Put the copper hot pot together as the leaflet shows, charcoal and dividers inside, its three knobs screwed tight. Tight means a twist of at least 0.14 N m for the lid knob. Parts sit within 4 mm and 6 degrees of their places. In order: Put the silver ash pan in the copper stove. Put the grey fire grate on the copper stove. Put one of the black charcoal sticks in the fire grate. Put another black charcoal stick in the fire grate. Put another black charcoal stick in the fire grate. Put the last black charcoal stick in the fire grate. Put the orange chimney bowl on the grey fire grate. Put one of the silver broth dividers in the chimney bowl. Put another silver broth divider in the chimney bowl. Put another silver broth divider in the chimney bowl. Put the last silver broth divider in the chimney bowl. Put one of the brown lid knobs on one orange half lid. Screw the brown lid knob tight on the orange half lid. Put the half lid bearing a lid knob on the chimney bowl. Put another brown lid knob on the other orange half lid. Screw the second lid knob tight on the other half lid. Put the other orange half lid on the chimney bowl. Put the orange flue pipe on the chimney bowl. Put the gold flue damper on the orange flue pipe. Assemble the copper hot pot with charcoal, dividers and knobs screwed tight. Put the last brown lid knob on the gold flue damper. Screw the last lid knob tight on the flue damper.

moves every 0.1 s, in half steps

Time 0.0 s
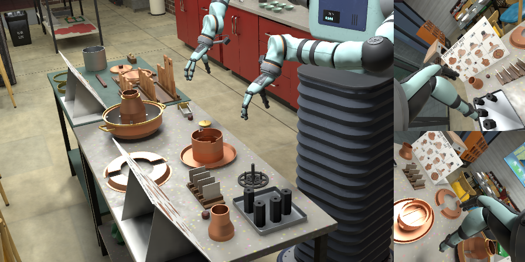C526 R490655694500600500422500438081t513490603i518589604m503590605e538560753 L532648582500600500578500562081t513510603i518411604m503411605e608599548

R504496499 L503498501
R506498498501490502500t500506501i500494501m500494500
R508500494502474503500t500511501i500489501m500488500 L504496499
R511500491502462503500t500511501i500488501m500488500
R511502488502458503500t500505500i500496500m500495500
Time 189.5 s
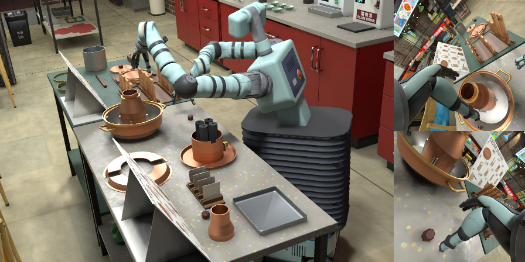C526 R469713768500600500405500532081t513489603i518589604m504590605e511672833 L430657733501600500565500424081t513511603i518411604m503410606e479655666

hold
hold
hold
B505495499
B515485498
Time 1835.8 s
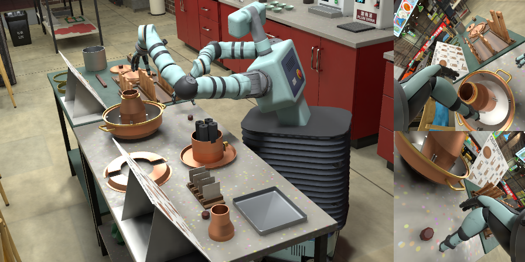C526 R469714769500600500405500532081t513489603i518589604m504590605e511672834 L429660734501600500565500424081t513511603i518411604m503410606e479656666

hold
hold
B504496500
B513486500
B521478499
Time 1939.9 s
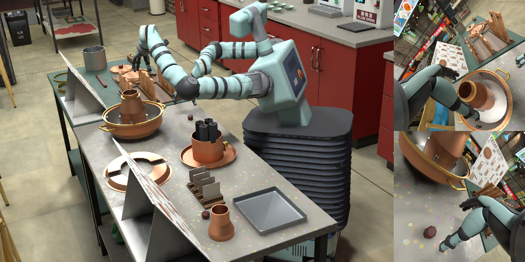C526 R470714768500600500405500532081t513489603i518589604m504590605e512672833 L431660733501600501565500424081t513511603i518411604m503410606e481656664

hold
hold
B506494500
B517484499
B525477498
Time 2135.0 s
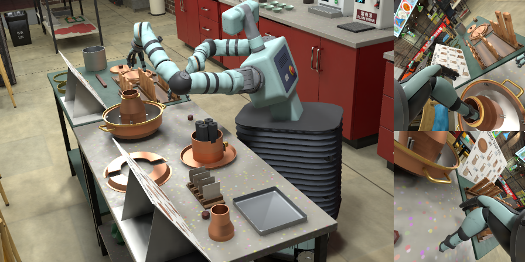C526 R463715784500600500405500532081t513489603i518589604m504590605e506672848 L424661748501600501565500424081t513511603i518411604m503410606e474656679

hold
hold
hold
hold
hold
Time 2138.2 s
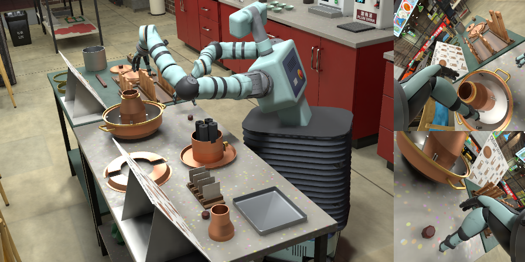C526 R470715769500600500405500532081t513489603i518589604m504590605e512672834 L430661733501600500565500424081t513511603i518411604m503410606e480656665

hold
hold
B502498500
B510491499
B520481499
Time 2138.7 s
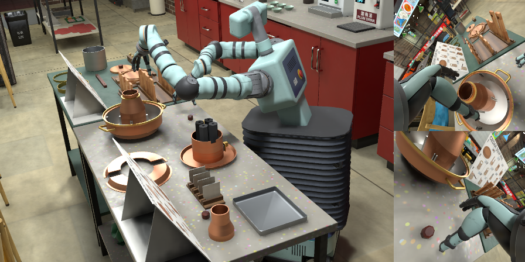C526 R470714770500600500405500532081t513489603i518589604m504590605e511672836 L430660734500600501565501424081t513511603i518411604m503410606e479656667

B525475499
B524477498
B515485499
hold
hold
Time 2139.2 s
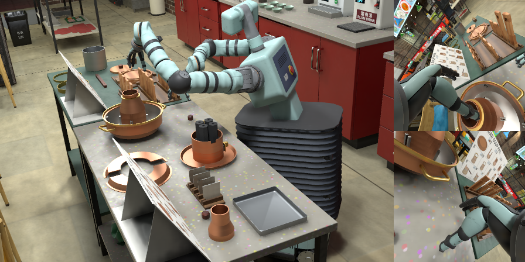C526 R463715786501600499405501533081t513489603i518589604m504590605e506672848 L423661751501600500564499423081t513511603i518411604m503410606e474656679

hold
hold
hold
hold
hold
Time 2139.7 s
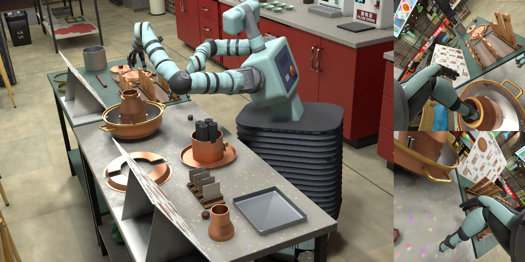C526 R464715784500600500405500533081t513489603i518589604m504590605e507673849 L424661749501600500564500423081t513511603i518411604m503410606e474656680

hold
hold
hold
hold
hold
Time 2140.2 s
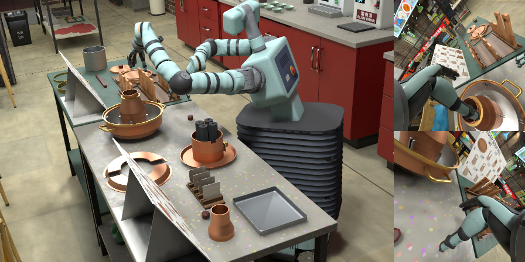C526 R464715784500600500405500532081t513489603i518589604m504590605e507672848 L424661748501600500564500423081t513511603i518411604m503410606e474656680

hold
hold
hold
hold
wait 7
B498502500
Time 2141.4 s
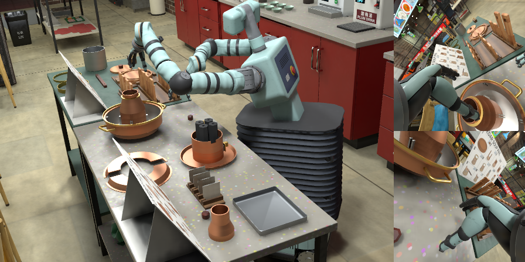C526 R464715784500600500405500532081t513489603i518589604m504590605e507672848 L424661748501600501564500423081t513511603i518411604m503410606e474656680

B490511501
B480521502
B476525503
B479521503
B488511501
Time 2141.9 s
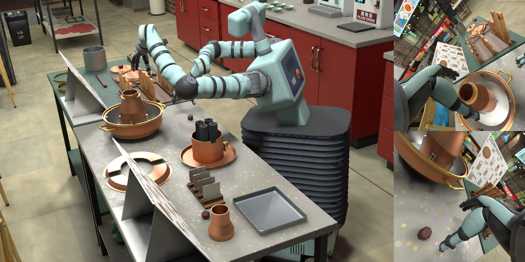C526 R470714768500600501405499532081t513489603i518589604m504590605e511672835 L430660732500600501565501424081t513511603i518411604m503410606e480656666

hold
hold
hold
hold
hold
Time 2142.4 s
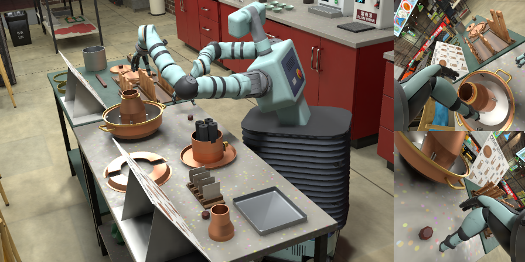C526 R469715770500600500405500532081t513489603i518589604m504590605e511672834 L430661734501600500565500424081t513511603i518411604m503410606e480656665

hold
hold
hold
hold
hold
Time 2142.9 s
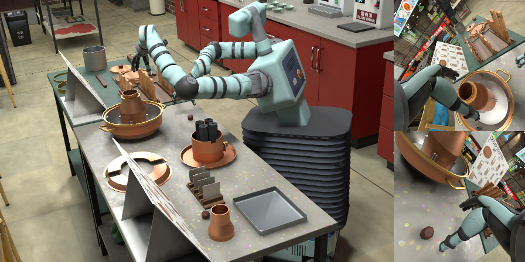C526 R469715770500600500405500532081t513489603i518589604m504590605e511672834 L430661734501600500565500424081t513511603i518411604m503410606e480656665

hold
hold
B501499500
B507493500
B517484499
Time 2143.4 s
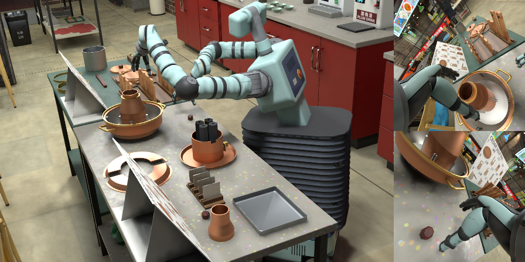C526 R469714770500600500405500532081t513489603i518589604m504590605e511672836 L430660734500600501565501424081t513511603i518411604m503410606e479656667

B524477498
B524477498
B517484499
hold
hold
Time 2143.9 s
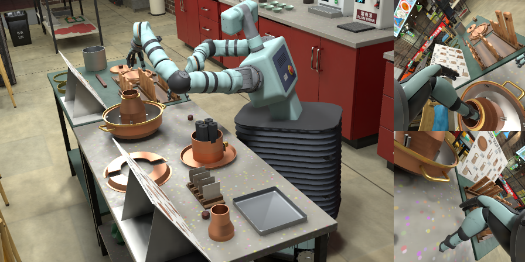C526 R463715785500600499405501532081t513489603i518589604m504590605e506672848 L423661750501600500564499424081t513511603i518411604m503410606e474656679

hold
hold
hold
hold
hold
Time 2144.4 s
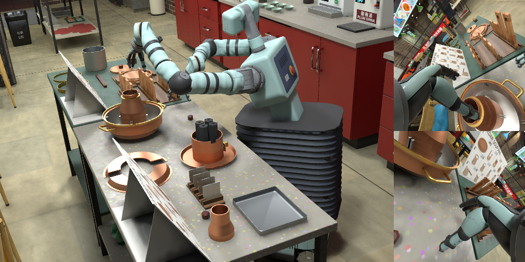C526 R463715784500600500405500532081t513489603i518589604m504590605e506673848 L424661748501600500565500424081t513511603i518411604m503410606e473656680

hold
hold
hold
hold
hold
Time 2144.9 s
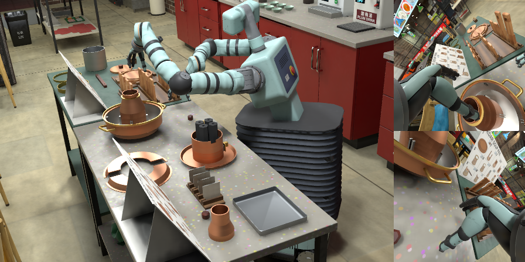C526 R463715783500600500405500532081t513489603i518589604m504590605e506672848 L424661748501600501565500424081t513511603i518411604m503410606e474656679

hold
hold
hold
hold
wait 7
B497502500
